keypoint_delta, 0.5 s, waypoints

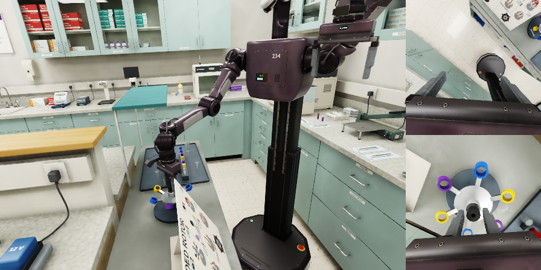R -168 550 823, -1 100 0, -73 0 69, 37. L 354 76 599, 0 100 0, -72 0 70, 110. Base. Camera 684, -2 36 93, 100 5 0

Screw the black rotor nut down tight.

R499500500497500529505500472 L500500500500500501500500501 B500500500
